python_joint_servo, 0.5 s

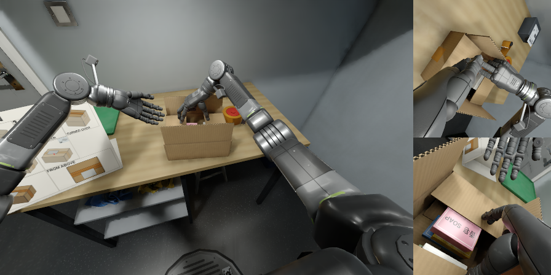R joints 69 16 -33 52 72 -91 -59, 613 -138 114, 0 0 -100, 18 98 0, 96, tips 15 -11 123, 24 106 124, 6 105 125, -10 40 66, -22 39 60. L joints 73 28 -54 79 104 -64 104, 564 -18 266, -19 -98 3, -47 11 87, 30, tips 56 -104 74, 27 -144 97, 4 -153 102, -18 -145 97, -40 -123 85. Torso joints 278. Base. Head -17 43. Camera 97 -25 549, 66 -22 -72, -30 -95 2
right.servo_j([1.213, 0.284, -0.571, 0.911, 1.250, -1.591, -1.031])
right.gripper.move(0.096)
right.move_thumb(0.015, -0.011, 0.123)
right.move_index(0.024, 0.106, 0.124)
right.move_middle(0.006, 0.105, 0.125)
right.move_ring(-0.010, 0.040, 0.066)
right.move_little(-0.022, 0.039, 0.060)
left.servo_j([1.275, 0.486, -0.947, 1.374, 1.824, -1.114, 1.810])
left.gripper.move(0.030)
left.move_thumb(0.056, -0.104, 0.074)
left.move_index(0.027, -0.144, 0.097)
left.move_middle(0.004, -0.153, 0.102)
left.move_ring(-0.018, -0.145, 0.097)
left.move_little(-0.040, -0.123, 0.085)
torso.move(0.278)
base.move(0.000, 0.000, 0.000)
head.move(-0.302, 0.757)

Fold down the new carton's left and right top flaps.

right.servo_j([1.212, 0.281, -0.574, 0.901, 1.251, -1.592, -1.035])
right.move_thumb(0.015, -0.008, 0.124)
right.move_middle(0.007, 0.108, 0.126)
right.move_ring(-0.010, 0.041, 0.066)
right.move_little(-0.021, 0.040, 0.060)
left.servo_j([1.330, 0.526, -1.014, 1.452, 1.707, -1.128, 1.582])
left.move_ring(-0.018, -0.146, 0.097)
head.move(-0.301, 0.757)
